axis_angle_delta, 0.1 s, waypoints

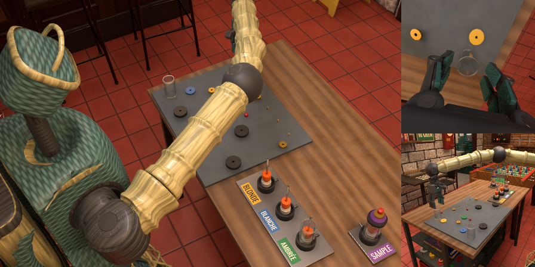R 899 238 969, 0 0 -100, 24 97 0, 63. Base. Camera -53 -792 2124, 37 54 -76, 77 -63 -7

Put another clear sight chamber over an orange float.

position: 0.1 0.1 -0.7; rotation: 0.98 -0.14 0.10 0.3
base: 0.0 0.0 0.0
